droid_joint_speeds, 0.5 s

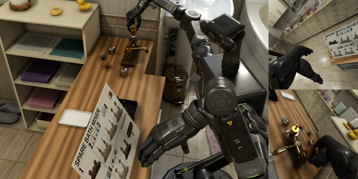R joints 73 100 -54 49 119 -83 -63, 296 -750 955, 0 0 -100, 97 25 0, 20, tips 15 22 124, 14 69 125, 6 45 62, -10 43 55, -22 42 51. L joints 129 66 -60 93 89 -115 27, 406 392 1215, 0 0 -100, -100 0 0, 96, tips 15 12 123, 21 -106 124, 4 -106 125, -13 -107 122, -28 -104 102. Torso joints 196. Base. Camera 579 870 1838, -14 -76 -64, -99 16 2

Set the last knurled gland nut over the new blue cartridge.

[0.00, 0.01, -0.08, 0.01, 0.06, 0.05, -0.03, 0.95, 0.000, 0.000, 0.000, 0.000, 0.000, 0.000, 0.000, 0.000, 0.000, 0.000, 0.000, 0.000, 0.000, 0.000, 0.000, 0.00, 0.00, 0.00, 0.00, 0.00, 0.00, 0.00, 0.00, 0.000, 0.000, 0.000, 0.000, 0.000, 0.000, 0.000, 0.000, 0.000, 0.000, 0.000, 0.000, 0.000, 0.000, 0.000, 0.000, 0.000, 0.000, 0.000]
